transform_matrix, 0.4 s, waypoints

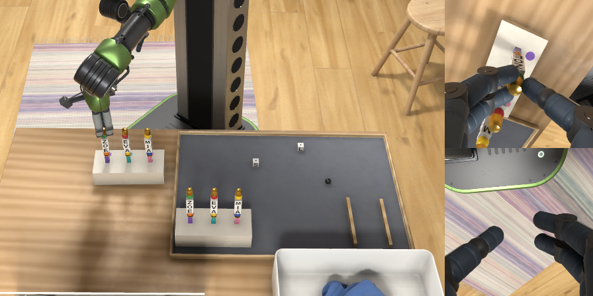R 74 -199 641, 0 -1 -100, 100 0 0, 27, tips 0 -23 145, 12 22 147, -12 22 147. L 635 277 985, 0 1 -100, -52 -86 0, 4, tips 0 11 145, 12 -9 146, -12 -11 147. Base. Camera 1330 1181 2102, -54 -42 -73, -63 78 2
right matrix: -0.004 1.000 0.002 0.074 1.000 0.004 -0.005 -0.199 -0.005 0.002 -1.000 0.641; gripper: 0.027; thumb: 0.000 -0.023 0.145; index: 0.012 0.022 0.147; middle: -0.012 0.022 0.147
left matrix: 0.856 -0.516 -0.005 0.635 -0.516 -0.856 0.005 0.277 -0.007 -0.002 -1.000 0.985; gripper: 0.004; thumb: 0.000 0.011 0.145; index: 0.012 -0.009 0.146; middle: -0.012 -0.011 0.147
base: 0.000 0.000 0.000

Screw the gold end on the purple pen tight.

right matrix: -0.004 1.000 0.002 0.073 1.000 0.004 -0.006 -0.199 -0.006 0.002 -1.000 0.641; thumb: 0.000 -0.023 0.146; index: 0.012 0.021 0.147; middle: -0.012 0.021 0.147
left matrix: 0.761 -0.649 -0.009 0.635 -0.649 -0.761 0.002 0.276 -0.008 0.004 -1.000 0.986; gripper: 0.000; thumb: 0.000 0.005 0.143; index: 0.012 -0.005 0.144; middle: -0.012 -0.004 0.144
